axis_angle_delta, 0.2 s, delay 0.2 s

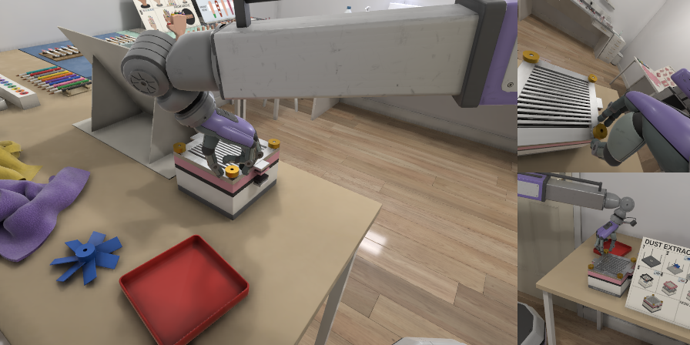R 669 124 881, 0 0 -100, -62 -78 0, 31, tips 15 25 122, 23 71 123, 6 71 123, -9 31 78, -19 33 71. Base. Camera 392 517 1216, 40 -71 -58, -85 -52 5

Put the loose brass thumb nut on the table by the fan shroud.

position: -0.1 0.0 0.0; rotation: 0.16 0.96 -0.21 0.4; gripper: 2.3; thumb: 0.0 0.5 0.0; index: 0.0 -0.6 0.0; middle: 0.0 -0.4 0.0; ring: 0.0 0.0 -0.1; little: 0.0 0.0 0.1
base: 0.0 0.0 0.0
